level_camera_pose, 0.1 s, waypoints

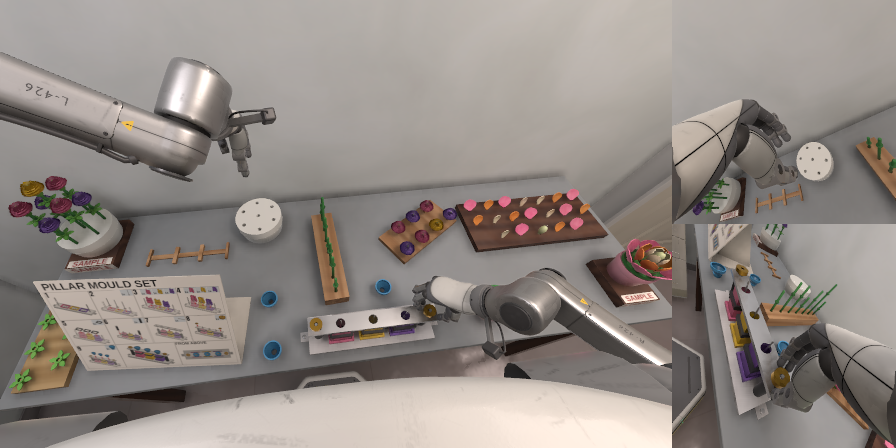R 232 672 206, 0 100 0, -78 0 63, 35, tips 14 25 134, 25 76 135, 7 76 135, -11 43 70. L -195 403 440, 0 100 0, 28 0 -96, 40, tips 14 -23 134, 25 -79 136, 6 -79 135, -11 -43 71. Base. Head -6 55. Camera 785, 0 82 57, 100 0 0
R558668301500600500422500563035t500500500i500500500m500500500r500500500 L451601360500600500528500404040t500500500i500500500m500500500r500500500 B500500500 E500500

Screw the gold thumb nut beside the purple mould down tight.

R558668301500600500415500553035 L451601360500600500526500404041i500499500 E503500
